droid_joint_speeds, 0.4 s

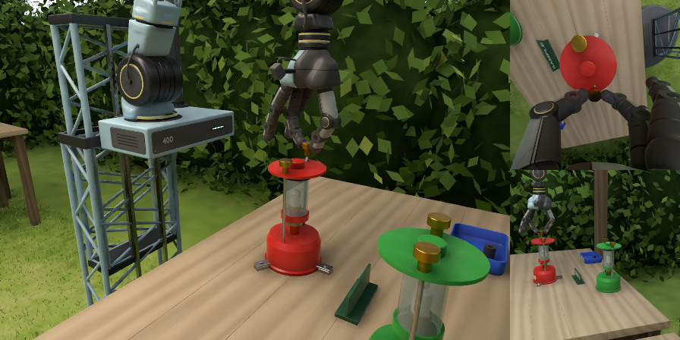R joints -2 13 -6 123 1 45 -164, 564 -29 261, -1 -1 -100, -93 36 1, 20, tips 0 -23 175, 30 96 176, 0 20 177, -30 95 176. Torso joints 569. Camera 876 -686 426, -53 79 -31, 83 56 0

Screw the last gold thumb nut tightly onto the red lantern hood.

[0.01, 0.05, 0.01, 0.02, 0.01, -0.07, 0.00, 0.97, 0.000, 0.000, 0.000, 0.000, 0.000, 0.000, 0.000, 0.000, 0.000, 0.000, 0.000, 0.000, 0.000]
